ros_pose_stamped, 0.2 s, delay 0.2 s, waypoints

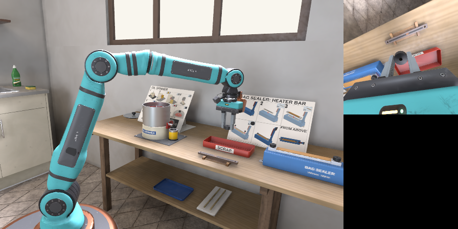R 737 -329 174, 0 0 -100, -18 98 0, 33. Base. Camera -78 -969 470, 59 77 -24, 80 -60 2
pose: {position: {x: 0.7371, y: -0.3286, z: 0.1739}, orientation: {x: -0.091, y: 0.996, z: -0.002, w: 0.001}}
gripper: {position: 0.0330}
base: {forward: 0.0000, left: 0.0000, turn_left: 0.000}

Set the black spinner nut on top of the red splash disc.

pose: {position: {x: 0.7214, y: -0.2234, z: 0.1921}, orientation: {x: -0.240, y: 0.971, z: 0.001, w: 0.000}}
gripper: {position: 0.0233}
base: {forward: 0.0009, left: 0.0000, turn_left: 0.000}
